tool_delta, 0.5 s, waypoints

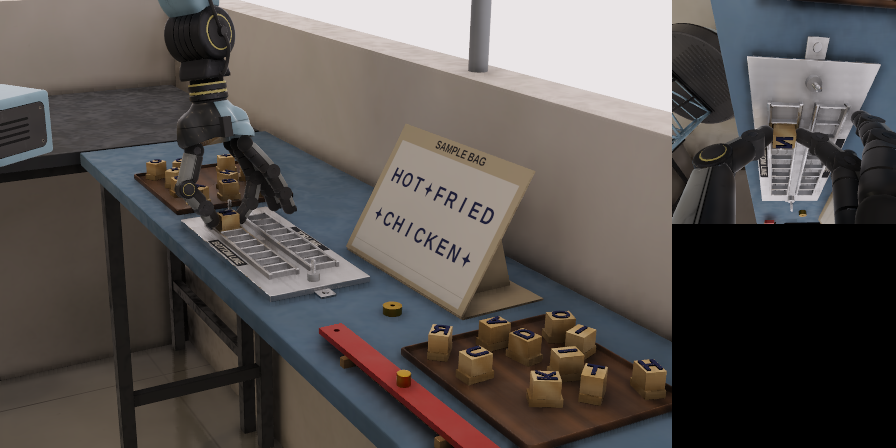R -173 492 1484, 13 98 -17, 88 -4 47, 25, tips 0 -25 175, 30 96 176, 0 23 178, -30 96 176. Camera 535, 0 33 95, 100 0 0

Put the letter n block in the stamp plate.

R500500499500500500506t500496500i500500500m500504500r500500500
